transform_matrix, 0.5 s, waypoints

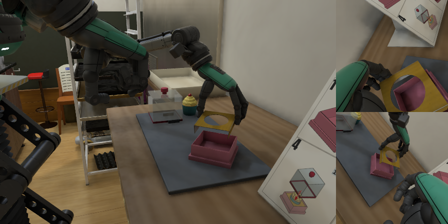R 389 -235 217, 2 2 -100, 80 59 3, 20, tips 17 22 107, 17 72 107, 7 43 74, -10 40 66, -21 39 59. L 611 -33 108, -2 -2 -100, -88 48 1, 83, tips 15 1 125, 21 -96 125, 4 -96 125, -12 -91 121, -28 -93 108. Base. Camera 444 -629 341, 6 94 -34, 100 -6 -1
right matrix: -0.594 0.804 0.023 0.389 0.804 0.594 0.024 -0.235 0.005 0.033 -0.999 0.217; gripper: 0.020; thumb: 0.017 0.022 0.107; index: 0.017 0.072 0.107; middle: 0.007 0.043 0.074; ring: -0.010 0.040 0.066; little: -0.021 0.039 0.059
left matrix: -0.476 -0.879 -0.020 0.611 -0.879 0.476 -0.025 -0.033 0.031 0.006 -1.000 0.108; gripper: 0.083; thumb: 0.015 0.001 0.125; index: 0.021 -0.096 0.125; middle: 0.004 -0.096 0.125; ring: -0.012 -0.091 0.121; little: -0.028 -0.093 0.108
base: 0.000 0.000 0.000

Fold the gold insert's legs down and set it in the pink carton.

right matrix: -0.601 0.799 0.020 0.389 0.799 0.600 0.015 -0.235 0.000 0.025 -1.000 0.217; middle: 0.007 0.044 0.073; ring: -0.010 0.040 0.065
left matrix: -0.474 -0.881 -0.013 0.611 -0.880 0.474 -0.028 -0.033 0.031 -0.002 -1.000 0.103; gripper: 0.066; thumb: 0.016 -0.004 0.125; index: 0.021 -0.093 0.125; middle: 0.004 -0.094 0.125; ring: -0.012 -0.091 0.122
